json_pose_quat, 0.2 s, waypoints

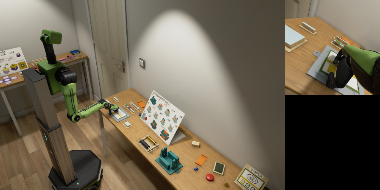R 449 -155 10, 7 7 -100, 99 -10 6, 19, tips 17 23 106, 17 70 108, 7 43 72, -10 40 64. Base. Camera -531 -1608 1390, 57 60 -56, 72 -69 -2
{"arm": {"position": [0.449, -0.155, 0.010], "rotation": [0.003, -0.741, -0.670, -0.048], "gripper": 0.019, "thumb": [0.017, 0.023, 0.106], "index": [0.017, 0.070, 0.108], "middle": [0.007, 0.043, 0.072], "ring": [-0.010, 0.040, 0.064]}, "base": [0.000, 0.000, 0.000]}

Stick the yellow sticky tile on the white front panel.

{"arm": {"rotation": [0.003, -0.741, -0.670, -0.047], "middle": [0.007, 0.044, 0.073], "ring": [-0.010, 0.040, 0.066]}}
